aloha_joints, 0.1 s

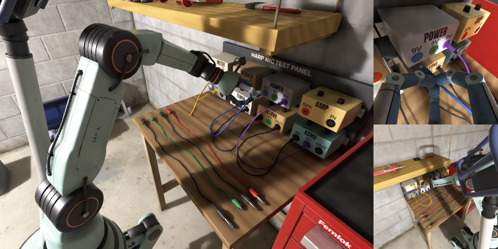R joints -20 15 91 -77 57 -143, 647 14 146, 62 -61 -50, -78 -56 -30, 2, tips 0 -9 130, 8 2 133, -9 2 133. Torso joints 8. Base. Camera 96 -428 535, 40 70 -60, 84 -53 -6
[-0.357, 0.255, 1.593, -1.344, 1.000, -2.494, 0.01, 0.000, -0.009, 0.130, 0.008, 0.002, 0.133, -0.009, 0.002, 0.133, 0.008, 0.000, 0.000, 0.000]

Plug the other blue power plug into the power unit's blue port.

[-0.359, 0.260, 1.591, -1.353, 1.009, -2.478, 0.00, 0.000, -0.008, 0.130, 0.000, 0.000, 0.128, 0.000, 0.000, 0.127, 0.008, 0.000, 0.000, 0.000]
